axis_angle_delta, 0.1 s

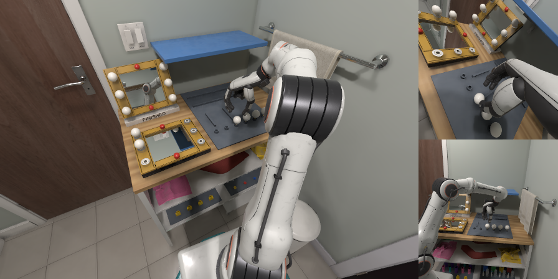R 611 -229 109, -1 0 -100, 78 62 -1, 46, tips 21 33 176, 34 100 178, 9 101 178, -14 57 93, -31 55 85. Base. Head -20 45. Camera 18 128 584, 67 -24 -71, -34 -94 0

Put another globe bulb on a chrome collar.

position: -0.1 -0.2 -0.5; rotation: 0.05 -0.25 0.97 1.7; gripper: 4.6; thumb: 0.0 0.0 0.0; index: 0.0 -0.1 0.0; middle: 0.0 -0.1 0.0; ring: 0.0 0.0 0.0; little: 0.0 0.0 0.0
base: 0.0 0.0 0.0
head: 0.1 0.0
